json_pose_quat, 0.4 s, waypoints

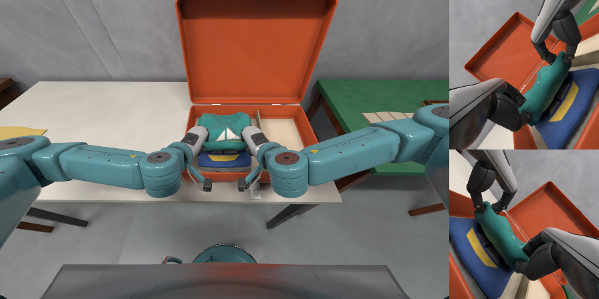R 469 -73 101, 41 1 -91, 87 28 40, 5, tips 17 40 122, 20 60 125, 4 60 125. L 469 73 101, 42 -1 -91, -87 28 -40, 4, tips 15 -40 122, 21 -59 124, 4 -60 124. Base. Head 0 54. Camera 174 0 492, 58 0 -81, 0 -100 0
{"right": {"position": [0.469, -0.073, 0.101], "rotation": [0.167, 0.587, 0.781, 0.131], "gripper": 0.005, "thumb": [0.017, 0.040, 0.122], "index": [0.020, 0.060, 0.125], "middle": [0.004, 0.060, 0.125]}, "left": {"position": [0.469, 0.073, 0.101], "rotation": [0.168, -0.587, 0.781, -0.130], "gripper": 0.004, "thumb": [0.015, -0.040, 0.122], "index": [0.021, -0.059, 0.124], "middle": [0.004, -0.060, 0.124]}, "base": [0.000, 0.000, 0.000], "head": [0.001, 0.951]}

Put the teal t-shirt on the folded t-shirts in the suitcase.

{"right": {"position": [0.460, -0.074, 0.088], "rotation": [0.159, 0.588, 0.783, 0.124], "gripper": 0.000, "thumb": [0.017, 0.051, 0.118], "index": [0.020, 0.049, 0.121], "middle": [0.004, 0.056, 0.123]}, "left": {"position": [0.459, 0.073, 0.088], "rotation": [0.158, -0.589, 0.783, -0.124], "gripper": 0.000, "thumb": [0.017, -0.050, 0.118], "index": [0.021, -0.051, 0.122], "middle": [0.004, -0.057, 0.123]}, "base": [0.000, 0.001, 0.000], "head": [-0.001, 0.950]}
